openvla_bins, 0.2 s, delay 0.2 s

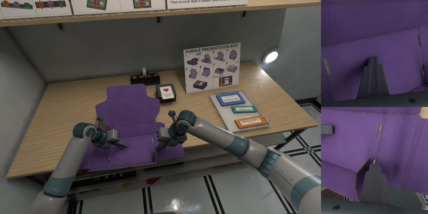R -10 213 775, -42 61 67, 90 18 40, 0. L -191 205 827, 44 41 80, 89 -33 -33, 0. Base. Camera 1577, 0 -65 -76

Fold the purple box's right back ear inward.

138 106 148 124 122 133 0 128 128 128 128 128 128 0 128 128 128
